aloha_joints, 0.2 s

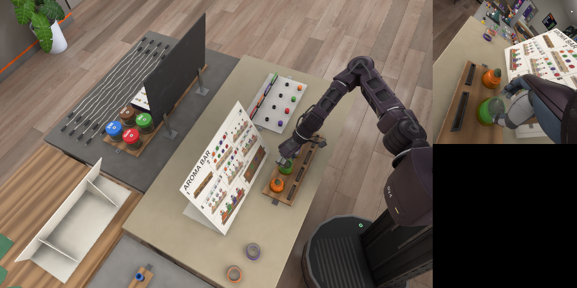R joints 101 88 -121 131 62 -40 25, 386 -262 78, 0 0 -100, 88 47 0, 41, tips 12 13 105, 19 66 105, 4 68 105, -9 36 47, -19 35 42. Torso joints 667. Base. Camera 619 363 1201, 3 -55 -83, -100 6 -8
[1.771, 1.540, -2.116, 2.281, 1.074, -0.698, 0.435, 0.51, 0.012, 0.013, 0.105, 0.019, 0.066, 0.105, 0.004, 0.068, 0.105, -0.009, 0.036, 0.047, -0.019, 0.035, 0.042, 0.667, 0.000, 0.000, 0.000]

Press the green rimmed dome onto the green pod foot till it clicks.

[1.770, 1.539, -2.116, 2.279, 1.074, -0.699, 0.435, 0.32, 0.014, 0.027, 0.101, 0.019, 0.059, 0.104, 0.004, 0.061, 0.103, -0.008, 0.036, 0.047, -0.019, 0.035, 0.042, 0.667, 0.000, 0.000, 0.000]
